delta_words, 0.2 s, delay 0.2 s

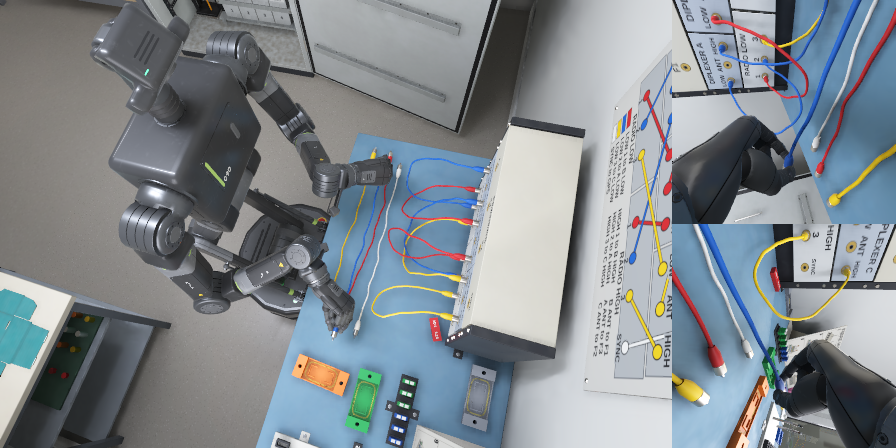R -126 1066 103, -20 64 -74, 95 -5 -30, 2, tips 14 35 124, 16 60 125, 6 44 63, -10 42 57, -21 41 52. L 12 1064 556, 26 64 72, -95 5 30, 3, tips 14 -34 124, 16 -58 125, 7 -45 64, -10 -43 57, -22 -41 52. Base. Camera 1150, -11 93 34, 99 12 0

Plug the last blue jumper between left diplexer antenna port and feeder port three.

R right 17 up 26 away 4 ccw 7 close 2t501507498i501493498m500500500r499500500l500500500 L right 12 up 27 near 13 cw 7 close 3t500494499i501506498m500500500r500500500l500500500 B500500500
